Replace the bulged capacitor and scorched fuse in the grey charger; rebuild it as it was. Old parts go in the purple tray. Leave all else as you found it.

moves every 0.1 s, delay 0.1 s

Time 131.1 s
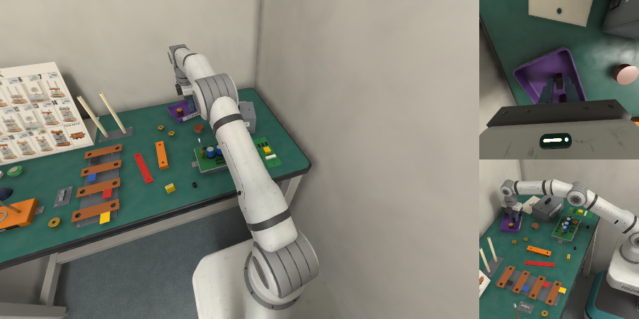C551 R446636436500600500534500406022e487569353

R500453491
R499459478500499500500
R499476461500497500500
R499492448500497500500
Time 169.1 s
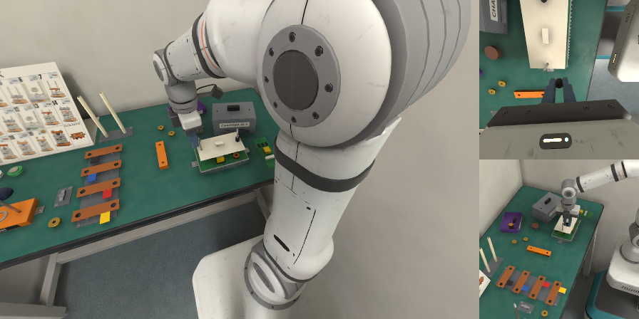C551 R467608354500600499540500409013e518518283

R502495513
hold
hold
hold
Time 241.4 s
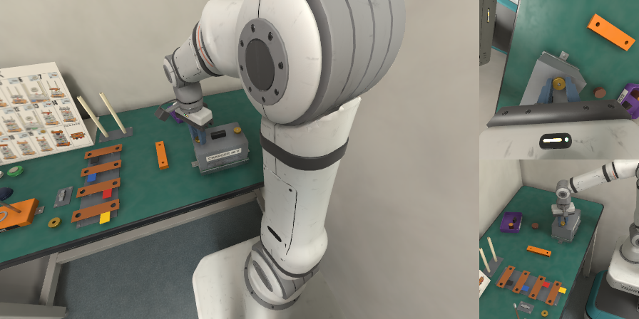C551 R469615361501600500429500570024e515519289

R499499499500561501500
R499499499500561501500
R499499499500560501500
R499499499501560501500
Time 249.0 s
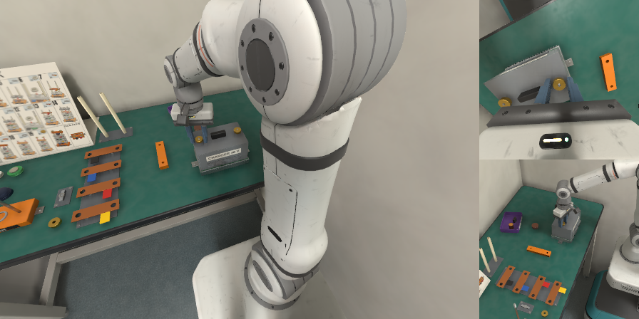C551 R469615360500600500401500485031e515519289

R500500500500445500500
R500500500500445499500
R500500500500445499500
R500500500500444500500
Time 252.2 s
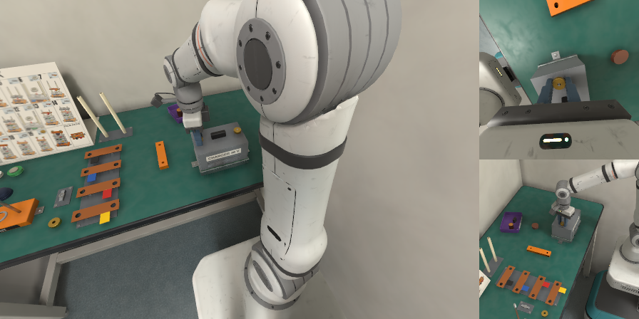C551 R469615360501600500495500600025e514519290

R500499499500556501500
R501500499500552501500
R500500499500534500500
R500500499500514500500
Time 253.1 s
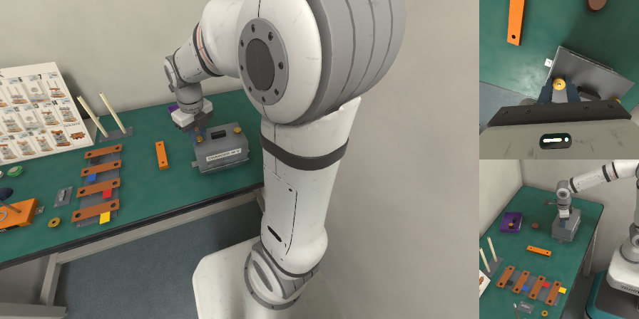C551 R469615360500600500569500573025e515519289

R500494500
R500485500
R501474499
R504463494
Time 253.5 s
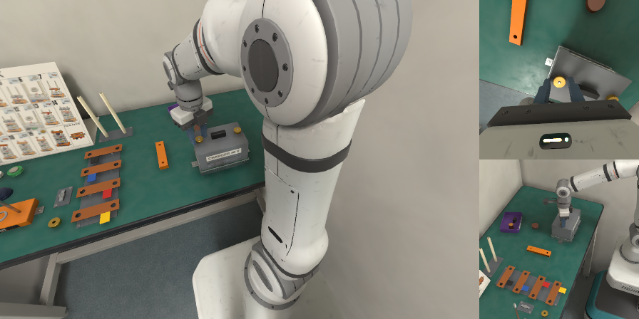C551 R469612360500600500569500572035e516518288

R507455489500500500525
R511453482
R513457479
R512465481
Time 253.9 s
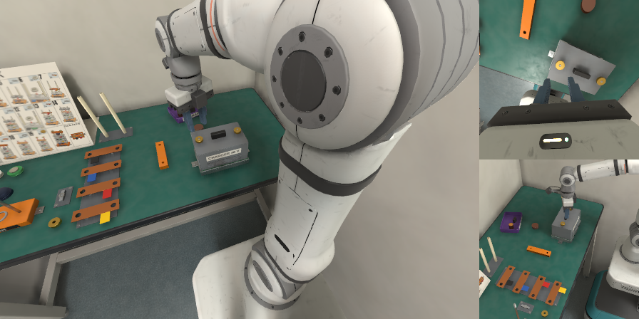C551 R472594356500600501569500573036e521517279

R509474486
R505487493
R502496498
hold
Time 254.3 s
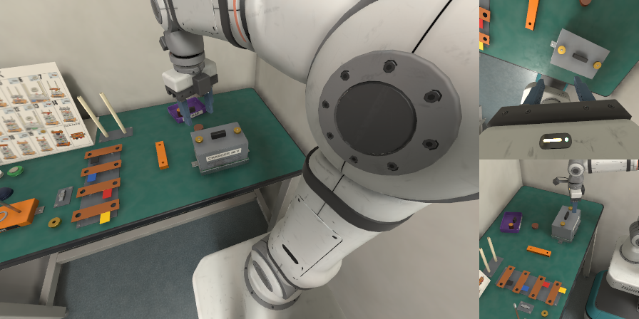C551 R475582350500600501569500573060e526517272

hold
hold
hold
hold
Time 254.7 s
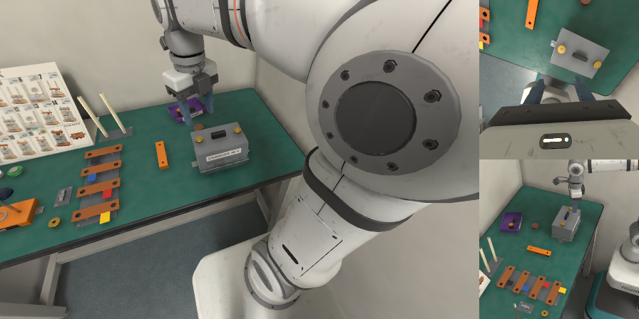C551 R476582350500600500569500573060e526517272

hold
hold
hold
hold
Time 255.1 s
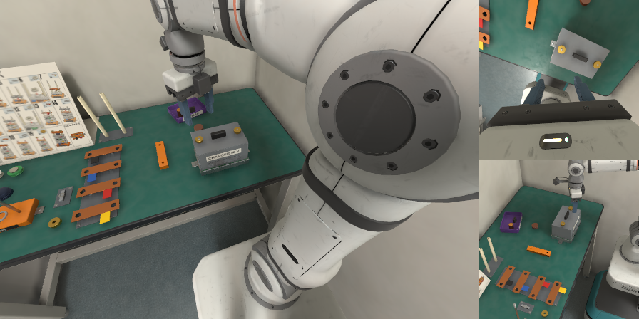C551 R476583350500600500569500573060e526517272

hold
hold
hold
hold
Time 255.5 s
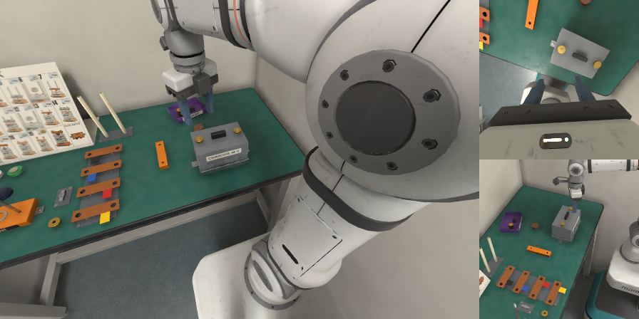C551 R476583350500600500569500573060e526517272

done
